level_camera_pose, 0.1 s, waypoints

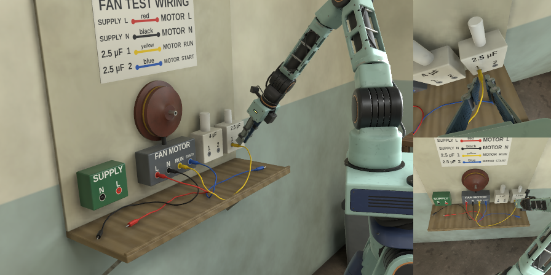R 109 467 1711, -46 78 42, 67 0 74, 18. Camera 588, -1 26 97, 100 5 0
R527617678454578542567500574018

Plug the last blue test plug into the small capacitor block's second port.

R534614675456572553577500564010
